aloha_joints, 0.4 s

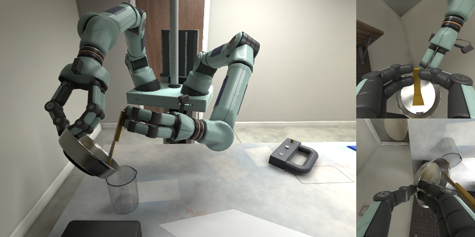R joints -41 65 -44 54 10 36 -103, 899 52 215, 70 13 -70, -24 97 -6, 0, tips 0 -10 176, 15 10 177, -15 12 178. L joints 22 61 13 75 76 86 -101, 848 160 239, 58 -72 37, -70 -68 -22, 9, tips 0 18 158, 15 -13 160, -15 -14 160. Torso joints 535. Camera 1185 387 411, -87 -26 -42, -28 96 0
[0.384, 1.060, 0.224, 1.304, 1.333, 1.504, -1.761, 0.06, 0.000, 0.018, 0.158, 0.015, -0.013, 0.160, -0.015, -0.014, 0.160, -0.719, 1.129, -0.764, 0.949, 0.176, 0.628, -1.803, 0.00, 0.000, -0.010, 0.176, 0.015, 0.010, 0.177, -0.015, 0.012, 0.178, 0.535]

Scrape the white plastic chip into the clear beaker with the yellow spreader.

[0.366, 1.075, 0.221, 1.299, 1.378, 1.461, -1.773, 0.00, 0.000, 0.000, 0.146, 0.015, 0.000, 0.152, -0.015, -0.001, 0.153, -0.706, 1.129, -0.753, 0.948, 0.182, 0.616, -1.808, 0.00, 0.000, 0.012, 0.164, 0.015, -0.011, 0.167, -0.015, -0.019, 0.160, 0.535]
